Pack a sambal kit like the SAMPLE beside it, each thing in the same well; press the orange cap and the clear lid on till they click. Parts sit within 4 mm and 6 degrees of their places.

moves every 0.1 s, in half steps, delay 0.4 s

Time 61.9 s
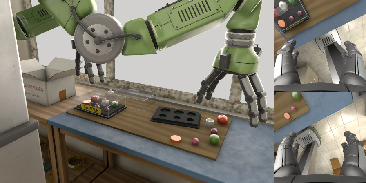C519 R553551369502600505557503418126t518426647i518574647m482574647r482426647e478511364 L453553444505600499554497416126t518574647i518426647m482426647r482574647e387510405

hold
L498500500 B500501505
B499504517
R498498500 B498508533
R494496501 B496511548
B495514559
B495516568
B495517571
L500498498 B495516571
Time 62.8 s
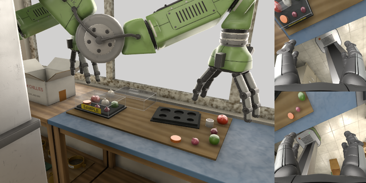C519 R552551378501600505562503422126t518426647i518574647m482574647r482426647e477511367 L447553446504600499559497420126t518574647i518426647m482426647r482574647e384510404

B495515566
B496513557
B497510543
B498507528
B499503512
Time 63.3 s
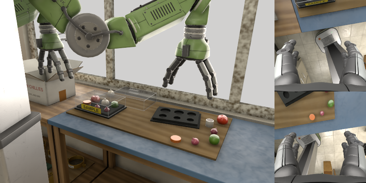C519 R536551409501600505580502440126t518426647i518574647m482574647r482426647e467510379 L417553449505600500577496437126t518574647i518426647m482426647r482574647e368510393

hold
hold
hold
hold
hold
